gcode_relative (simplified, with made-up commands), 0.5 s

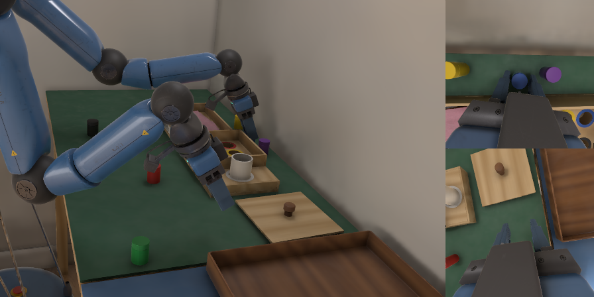R 490 -374 89, 50 1 -86, 1 -100 -1, 45. L 745 70 32, 40 -6 -92, -14 -99 0, 41. Base. Camera 156 -1178 563, 35 85 -39, 94 -33 11

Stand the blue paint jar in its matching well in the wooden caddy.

T2 G91 G1 X0.1 Y-0.1 Z-0.2 A0.0 B0.0 C0.0 S33.0
